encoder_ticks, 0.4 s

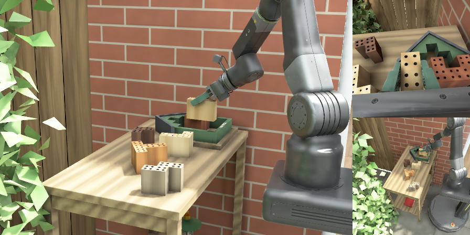R joints 50 32 101 87 37 62, 476 -295 151, 82 -4 -57, -5 -100 0, 32. Torso joints 461. Base. Camera 30 1202 525, 32 -91 -27, -94 -33 1
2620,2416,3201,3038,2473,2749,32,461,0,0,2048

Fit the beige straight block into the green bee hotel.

2627,2444,3206,3076,2478,2694,0,461,0,0,2048
